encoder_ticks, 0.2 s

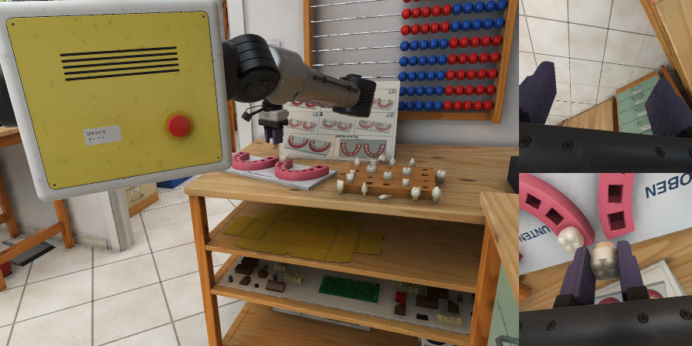R joints 45 67 -46 99 74 -94 95, 480 -462 888, -1 0 -100, 94 33 -1, 26. L joints 108 20 -86 102 109 -96 84, 449 15 1140, 0 0 -100, 0 -100 0, 94. Torso joints 295. Base. Camera -672 18 1196, 89 -32 -32, -36 -93 -6
2557,2810,1526,3169,2895,978,3134,26,3277,2274,1072,3208,3287,951,3001,94,295,0,0,2048

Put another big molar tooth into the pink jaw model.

2556,2776,1512,3148,2869,989,3111,18,3277,2274,1072,3209,3286,952,3002,94,295,0,0,2048
